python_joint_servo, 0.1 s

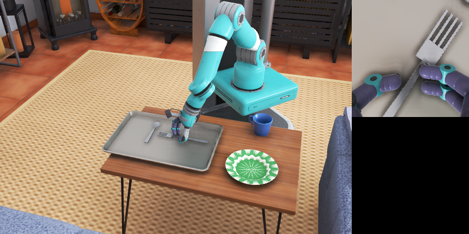R joints 62 39 107 -51 31 156, 208 -421 427, -16 -35 -92, -98 15 11, 19, tips 0 -16 107, 10 16 109, -10 17 108. Torso joints 102. Camera 1177 -896 1268, -74 36 -57, 45 89 -2
arm.servo_j([1.076, 0.679, 1.861, -0.895, 0.541, 2.722])
arm.gripper.move(0.019)
arm.move_thumb(0.000, -0.016, 0.107)
arm.move_index(0.010, 0.016, 0.109)
arm.move_middle(-0.010, 0.017, 0.108)
torso.move(0.102)

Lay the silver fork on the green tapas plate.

arm.servo_j([1.076, 0.687, 1.860, -0.903, 0.539, 2.731])
arm.gripper.move(0.012)
arm.move_thumb(0.000, -0.014, 0.108)
arm.move_index(0.010, 0.011, 0.109)
arm.move_middle(-0.010, 0.013, 0.109)
